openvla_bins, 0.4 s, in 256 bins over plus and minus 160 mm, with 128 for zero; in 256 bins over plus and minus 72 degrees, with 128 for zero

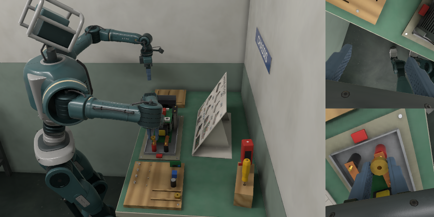R -45 138 1558, 5 86 51, -97 -8 23, 25. L -82 -195 1860, 5 86 51, 11 50 -86, 84. Base. Camera 995, -4 -86 -51

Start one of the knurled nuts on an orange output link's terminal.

128 134 133 128 128 128 0 128 128 128 128 128 128 195 128 128 128
